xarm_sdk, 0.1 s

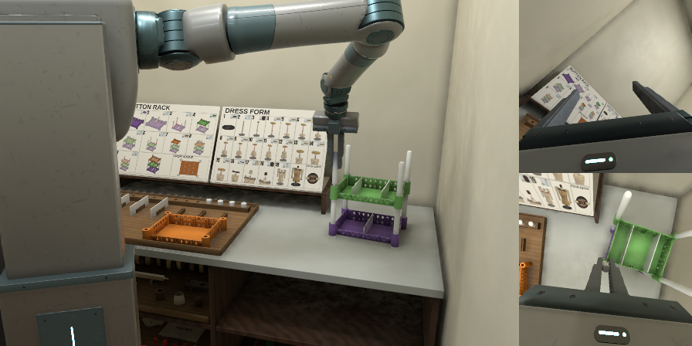R 297 -719 236, 23 -13 -96, -50 -87 0, 15. L 524 67 347, 75 -56 37, -57 -25 78, 128. Base. Camera -1023 -166 624, 93 -22 -28, -23 -97 0
right.set_servo_cartesian([297.3, -718.6, 235.7, 180.0, -15.6, -29.7])
right.set_gripper_position(98)
left.set_servo_cartesian([524.4, 67.1, 347.2, 64.8, -30.5, 66.6])
left.set_gripper_position(850)
base.move(0.0, 0.0, 0.0)

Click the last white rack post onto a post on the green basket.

right.set_servo_cartesian([296.9, -718.3, 220.3, 179.9, -15.6, -29.7])
right.set_gripper_position(0)
left.set_servo_cartesian([524.3, 67.4, 347.3, 64.8, -30.4, 66.6])
base.move(0.0, -0.1, 0.0)
